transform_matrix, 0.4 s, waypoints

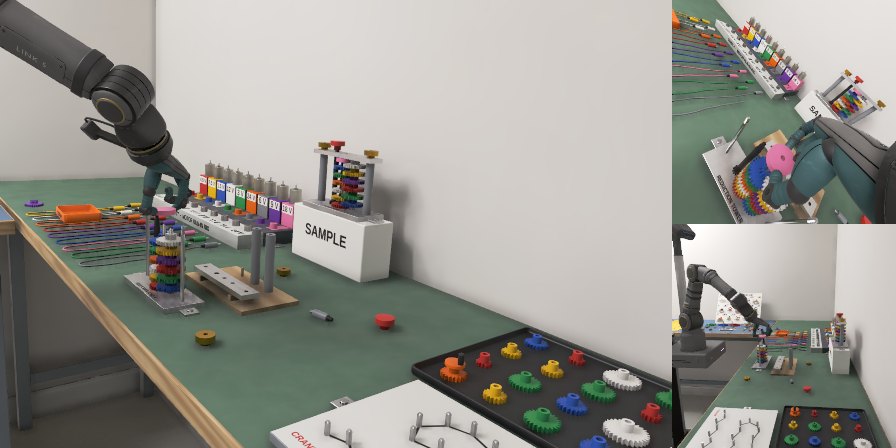R 474 -109 131, -5 13 -99, 94 34 0, 19, tips 13 17 90, 14 60 91, 5 37 57. Base. Camera 124 -975 333, 61 76 -22, 78 -62 7
matrix: -0.332 0.942 -0.048 0.474 0.933 0.336 0.132 -0.109 0.141 -0.001 -0.990 0.131; gripper: 0.019; thumb: 0.013 0.017 0.090; index: 0.014 0.060 0.091; middle: 0.005 0.037 0.057
base: 0.000 0.000 0.000

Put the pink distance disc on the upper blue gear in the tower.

matrix: -0.339 0.939 -0.049 0.474 0.930 0.343 0.132 -0.109 0.141 0.000 -0.990 0.128; gripper: 0.016; thumb: 0.013 0.019 0.090; index: 0.014 0.057 0.090
